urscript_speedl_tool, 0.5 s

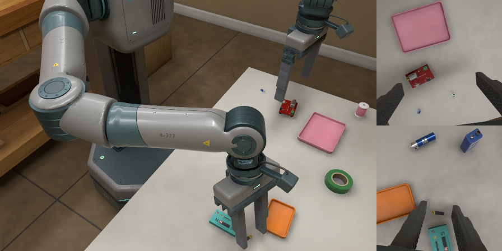R 132 629 318, 15 97 -21, -81 0 -59, 45. L 286 528 700, 0 100 0, -68 0 -73, 128. Camera 665, 0 70 72, 100 0 0

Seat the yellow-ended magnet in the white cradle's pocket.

speedl(in_tool([-0.009, -0.001, 0.029, 0.00, 0.00, 0.00]), a=5) # right
rq_move(192) # right
speedl(in_tool([0.000, 0.000, 0.000, 0.00, 0.00, 0.00]), a=5) # left
rq_move(0) # left
